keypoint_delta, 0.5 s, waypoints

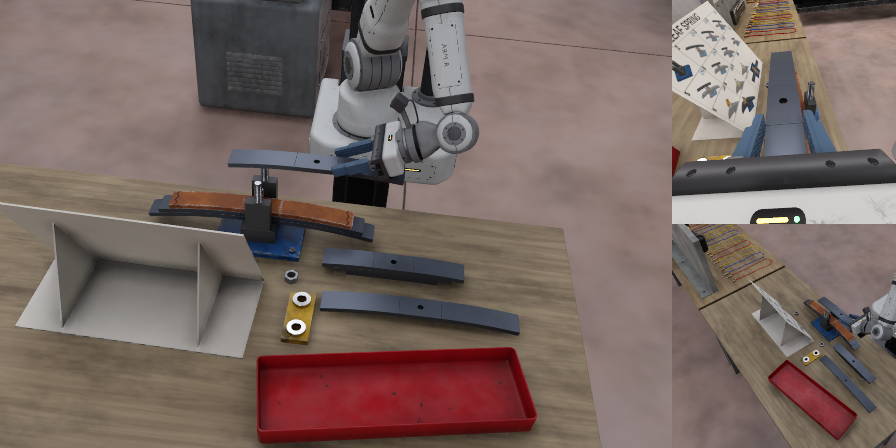R 55 826 1087, -90 42 11, 12 0 99, 45. Base. Camera 1059, 4 67 74, 100 -6 0

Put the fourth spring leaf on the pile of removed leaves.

R599546464501497508498497488 B500500500
